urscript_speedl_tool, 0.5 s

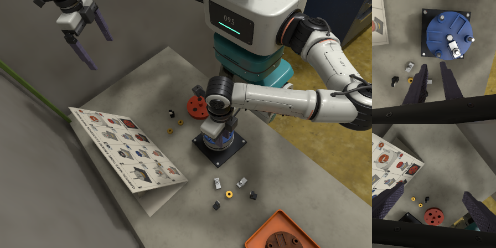R -381 504 606, 0 100 0, 23 0 97, 128. L 7 693 330, 0 100 1, 63 -1 78, 27. Base. Camera 866, -14 86 49, 99 16 0

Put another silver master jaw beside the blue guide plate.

speedl(in_tool([0.000, 0.000, 0.000, 0.00, 0.00, 0.00]), a=5) # right
rq_move(0) # right
speedl(in_tool([-0.048, -0.116, 0.061, 0.00, 0.00, 0.66]), a=5) # left
rq_move(201) # left
set_base([0.000, 0.000, 0.000])
